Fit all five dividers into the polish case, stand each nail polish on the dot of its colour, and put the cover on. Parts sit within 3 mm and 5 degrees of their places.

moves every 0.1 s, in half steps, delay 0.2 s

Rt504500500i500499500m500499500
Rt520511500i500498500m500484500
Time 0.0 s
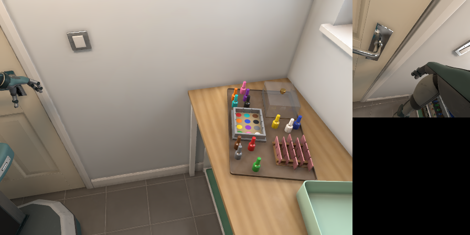C545 R330683467500600500550500587096t515488623i521606624m504606625e278604367

Rt520521502i501484504m500479501
Rt514538501i502479503m499484502
Rt507539498i502478503m500480497
Rt505538494i500478500m500480496
Rt504531491i499479498m501480495
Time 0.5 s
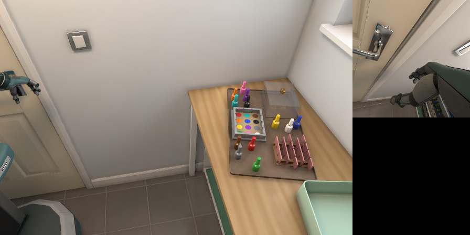C545 R330683467500600500550500587045t536523625i523584628m504583626e278604367

Rt504520493i498479497m501482493
Rt505510495i498480495m501482491
Ri499484495m500483490
Rm500485489
Rm501486487
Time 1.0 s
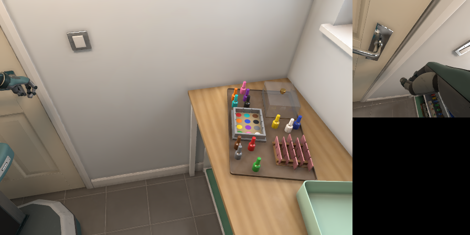C545 R330683467500600500550500587000t544554616i521552623m505551614e278604367

Rt501500500m501488487
Rm500489486
R517500494498500499500m500491486
R542502485491502496500m500493486
R568502477484504496500m500496489
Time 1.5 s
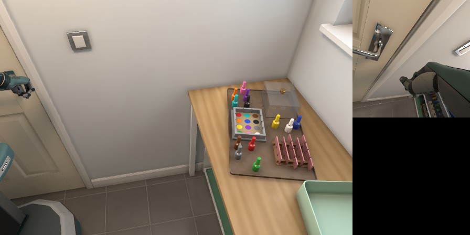C545 R332683467500600499550500587000t545554615i521548622m505532593e278604367

R588504466483504496500m500499491
R598504455480504495500m500501493
R600504446481504497500m500502494
R598504440479504499500m500503495
R595504433479502499500m500503495
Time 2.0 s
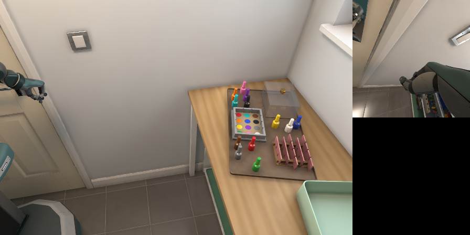C545 R353684457503599484553512584000t545554615i521548622m505529577e282602377

R591504428482502500500m500503495
R588504422482502500500m500503495
R585504419482502502500m500504496
R580504414483502504500m500504496
R574506409485502506500m500504496
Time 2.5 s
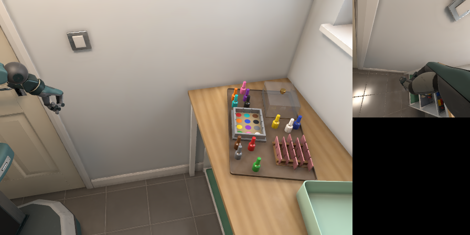C545 R375685439501595468554527580000t545554615i521548622m505535569e291602385

R569506404485500506500m500504496
R564504402485500508500
R559504399487500507500
R554506396488500509500
R550506395490500509500
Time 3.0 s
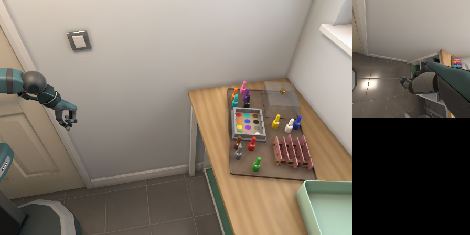C545 R391686416494590456553540575000t545554615i521548622m505540564e301604387

R543506392490500511500
R536504390492500510500
R530506387492500510500
R523506387495500512500
R515506387495500512500
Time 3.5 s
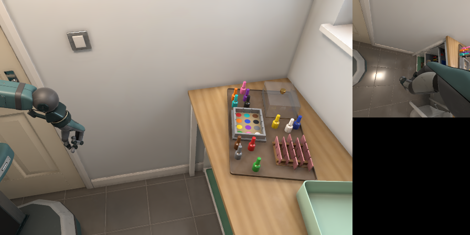C545 R401688389486585449549551571000t545554615i521548622m505540564e312606384

R505506387497498511500
R495506388497498513500
R486506388499500513500
R484506393500500510500
R480504402500500510500
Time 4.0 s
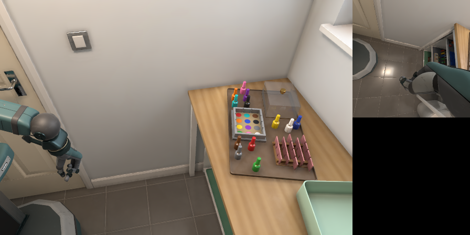C545 R402690360477581446542558570000t545554615i521548622m505540564e319609377

R481504422502500510500
R486504446501500506500
R493502471
R495500489500500502500
hold
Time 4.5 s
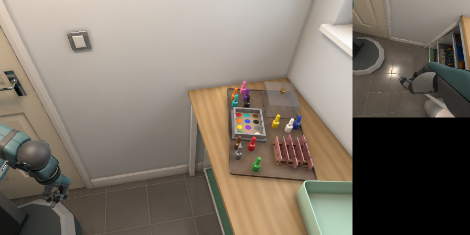C545 R397691342472580447538560570000t545554615i521548622m505540564e321610372

hold
hold
R500496502
R500486502e498486500
R500472500e500470500
R500460500e500458500
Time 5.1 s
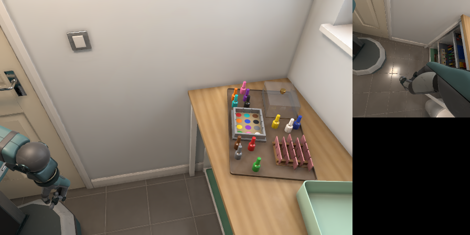C545 R397690342471580447538560570000t545554615i521548622m505540564e321610372

R500450500e498456500
R500446500e496456501
R500452500e498458500
R500458500e500458500
R500460500e500458500
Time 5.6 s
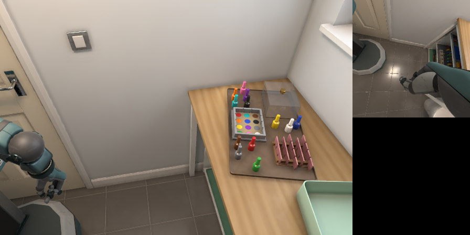C545 R397678342471580447538560570000t545554615i521548622m505540564e321598372

R500458500e500458500
R500458500e500458500
R500460500e500458500
R500460500e500458500
R500458498e500458500
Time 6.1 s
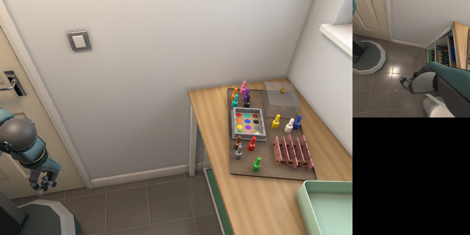C545 R397667342471580447538560570000t545554615i521548622m505540564e321587372

R500456498e500458500
R500460500e500458500
R500468500e502458500
R500480500e502466500
hold
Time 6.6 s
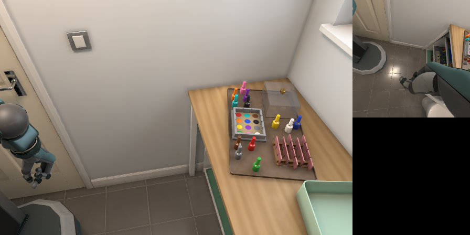C545 R397656342471580447538560570000t545554615i521548622m505540564e321576372

hold
hold
hold
hold
B501500500
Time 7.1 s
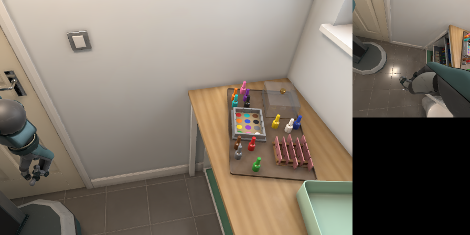C545 R397655342471580447538560570000t545554615i521548622m505540564e321574371

B505500502
B511500506
B517500510
B524500514
B530500517
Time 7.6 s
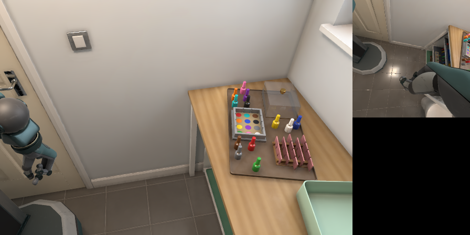C545 R401654343472580447537560571000t545554615i521548622m505540564e325574372

B536501520
R502500501 B542501523
B548501525
B552501527
B557502531
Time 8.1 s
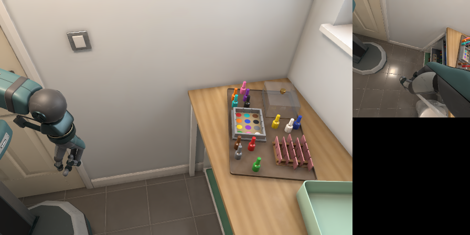C545 R424654351476580445532560573000t545554615i521548622m505540564e346574373

B561502533
B565502534
B568502535
B571503538
B573503539
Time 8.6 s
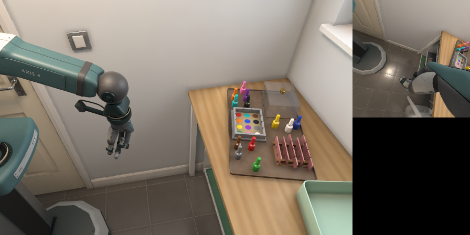C545 R459654366483580442522560577000t545554615i521548622m505540564e379574380

R500500502 B574503539
B575503539
B576503540
B576503540
B576503540
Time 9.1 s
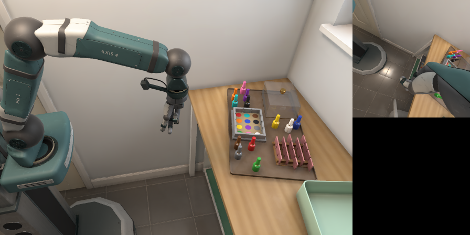C545 R499654391492580440511560579000t545554615i521548622m505540564e417574393

B574503539
B572503538
B569503536
B567503534
R500500500 B563502532
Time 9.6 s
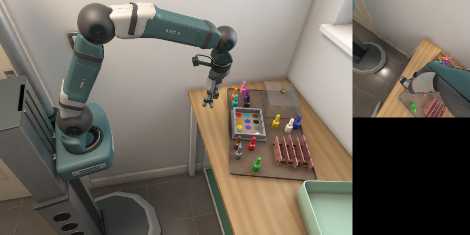C545 R534654422500580440499560580000t545554615i521548622m505540564e453574411

B559502531
B555502529
B550502527
B545501523
B539501519
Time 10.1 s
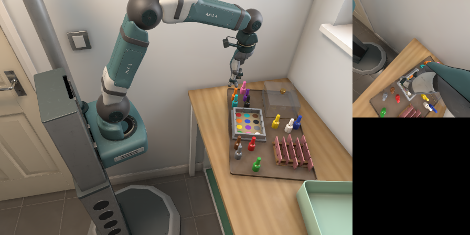C545 R558655449507580440490560579000t545554615i521548622m505540564e479574428

B534501517
B527501515
B521501510
R499498496 B515501507
B508501504
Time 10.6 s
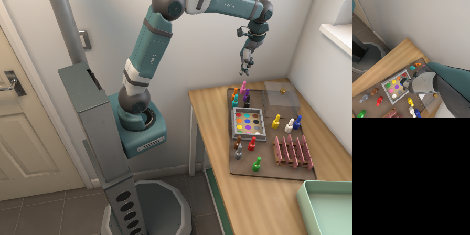C545 R570655464511580441485560578000t545554615i521548622m505540564e493574439

hold
hold
hold
hold
hold
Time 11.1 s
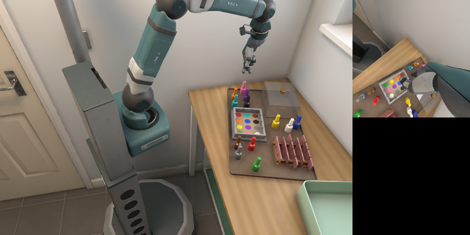C545 R572654465511580441485560578000t545554615i521548622m505540564e494574440

hold
hold
hold
R522502480501506498500 B500500500
R544506460503514495500
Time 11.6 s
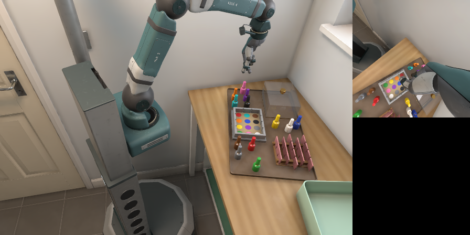C545 R572654466511580441485560578000t545554615i521548622m505540564e494574441

R564518441502518493500
R574530434502520493500
R578538431501520496500
R576540432501520496500
R576542432501518496500
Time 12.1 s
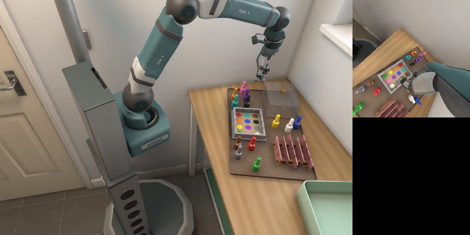C545 R587660451505580441500559580000t545554615i521548622m505540564e505579438

R574544432501516496500
R574548432501516496500
R574550432501516496500
R574552434501514496500
R572552435501512496500
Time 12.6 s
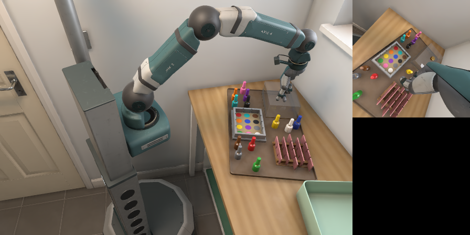C545 R606672434498581441514559580000t545554615i521548622m505540564e521591432

R571556437500512494500
R569560439500512494500
R565564440500510494500
R562568443501508496500
R554574452500508494500
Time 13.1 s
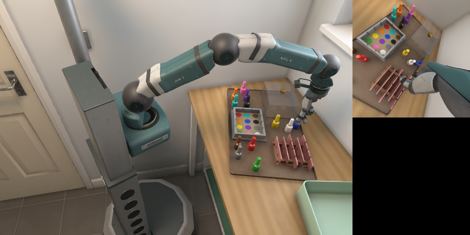C545 R624687417494581442526558577000t545554615i521548622m505540564e536611425

R544574462500506494500
R525556477
R512536489499502496500
R503518497
hold
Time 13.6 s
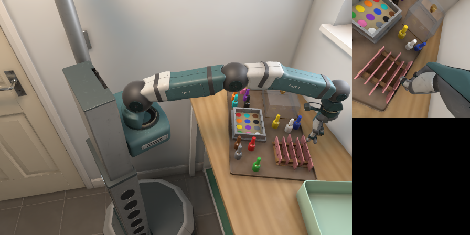C545 R633703409494581442531557576000t545554615i521548622m505540564e543630421

R500504502
hold
hold
R500500500
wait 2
R500524498
R501548498
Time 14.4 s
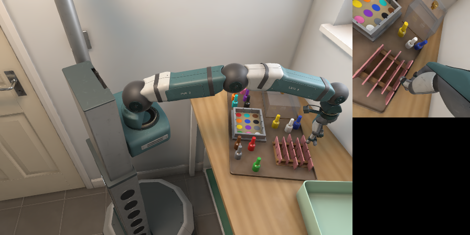C545 R634704409494581442532557576000t545554615i521548622m505540564e543630421

R501556498
R500548500500498500500
R498534500
R496524501
R498512500
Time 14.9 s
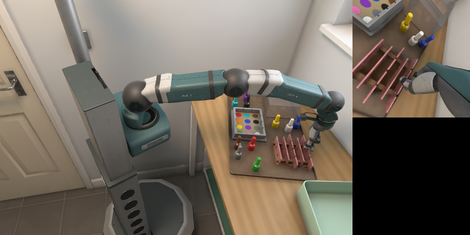C545 R634715408495581442531557576000t545554615i521548622m505540564e545636421

hold
hold
Rt489500502
hold
Rt489501501
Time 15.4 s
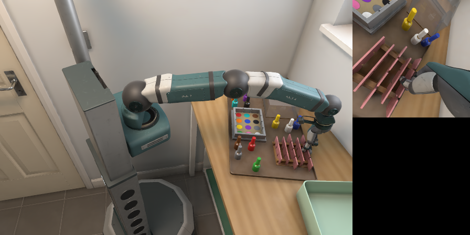C545 R633717408495581442531557576000t543554616i521548622m505540564e545636421

Rt489500501i499499500
Rt489499501i499498499
Rt489499501
Rt489500500i501498498
Rt490502500
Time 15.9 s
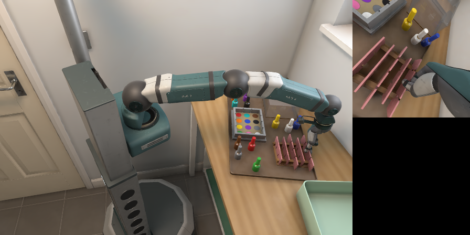C545 R633717409495581442531557576000t535553617i520547621m505540564e545636421

hold
hold
R500484500
R500466500
R495450503500504502500
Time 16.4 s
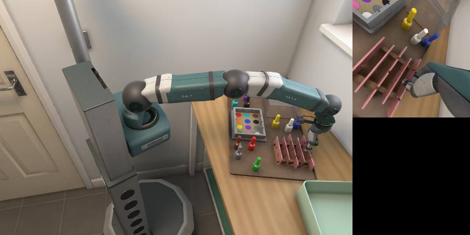C545 R633716409495581442531557576000t536554617i521547620m505540564e544635421

R486446512501506504500
R467446531501506506500
R447448550501506506500
R433456562501504506500
R428466567501500506500
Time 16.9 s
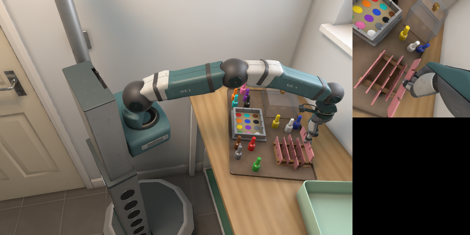C545 R627703414490581443533557575000t536553617i521547620m505540564e540620424

R429476569501498506500
R427480572501498506500
R425486572500498506500
R425492572500496506500
R425498572500496506500
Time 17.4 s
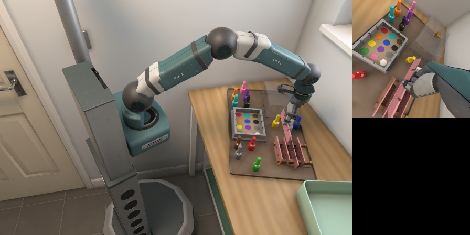C545 R608696433487581443529558576000t536553617i521547620m505540564e529600432

R429504569500496506500
R434516564500498506500
R444528555498502509500
R467530535
R487526514499504504500
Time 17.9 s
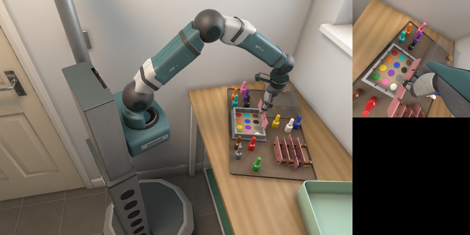C545 R590699450484580443524559577000t536553617i521547620m505540564e521593440

R496516501
R500508500
hold
hold
hold
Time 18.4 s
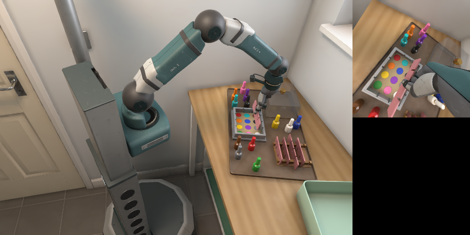C545 R588703452482580443524560576000t536553617i521547620m505540564e523594441

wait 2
R497508503501502496500
R493516504502504491500
R493516504
R497512503501500496500
R500508502501500498500
hold
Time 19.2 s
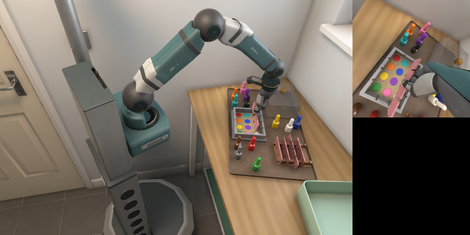C545 R587706453484581444528558576000t536553617i521547620m505540564e522594441

hold
hold
R500500500
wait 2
R498504500
R496508499500500498500
R498508499
R500506500
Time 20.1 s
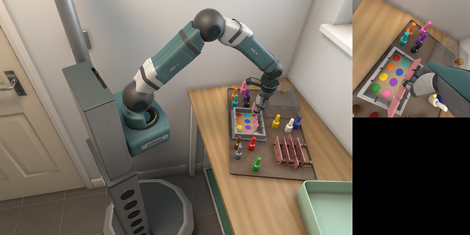C545 R587707453485581444529558576000t536553617i521547620m505540564e522594442

R500506500500500500500
R500508500
R502504500
R504502499
R502502501
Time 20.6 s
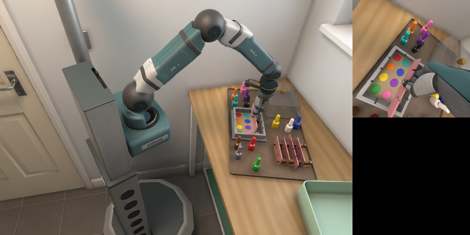C545 R587709453485582444529558576000t536553617i521547620m505540564e522594442

R499502504
R501502504
R502502501
R504502499
R502504500
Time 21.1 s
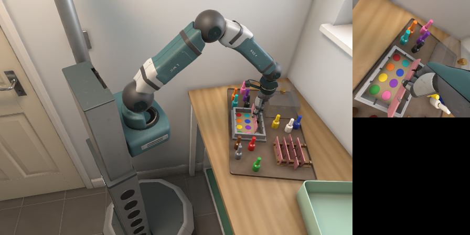C545 R587710453485582444529558576000t536553617i521547620m505540564e523595442

R498504499
R496502499
hold
hold
hold
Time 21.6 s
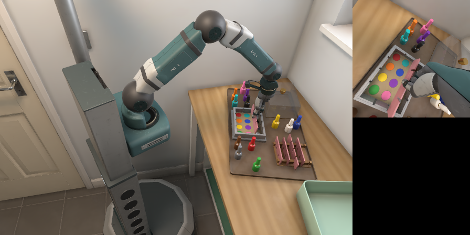C545 R587710453485582444529558576000t536553617i521547620m505540564e523595442

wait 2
R500496500
R500490500
R500486500
R498486499
R498490500
hold
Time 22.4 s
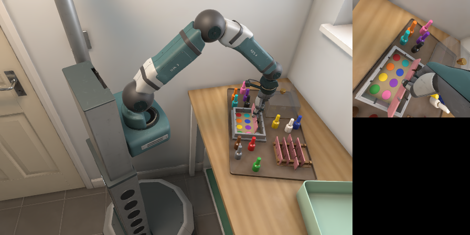C545 R587708453485582444529558576000t536553617i521547620m505540564e522594442

hold
hold
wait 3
R500504498
R498508499501500498500
R498508499
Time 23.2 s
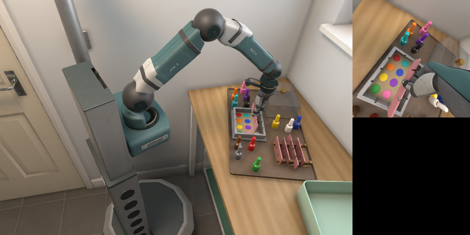C545 R587708453485582444529558576000t536553617i521547620m505540564e522594442

R500506500
R502506500
R504504499
R502502501
R499502504
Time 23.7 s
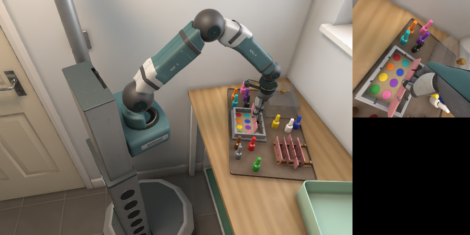C545 R587709453486582444530557577000t536553617i521547620m505540564e522594442

R501502504
R504502501500500500500
R504504499
R502504500
R498502499
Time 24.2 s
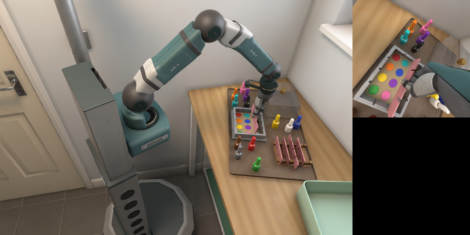C545 R587710453486582444530557577000t536553617i521547620m505540564e523595442

R495502497
hold
hold
hold
hold
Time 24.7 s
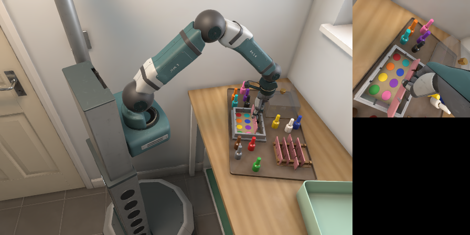C545 R587710453486582444530557577000t536553617i521547620m505540564e523595442

hold
R500496500
R500490500
R498484500
R498484500
R498490500
R500496500
hold
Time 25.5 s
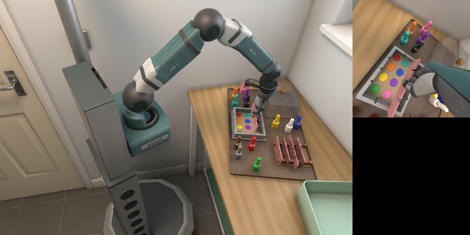C545 R587707453486582444530557577000t536553617i521547620m505540564e521593441

hold
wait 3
R498504500
R498508500500500498500
R498510500
R500508500
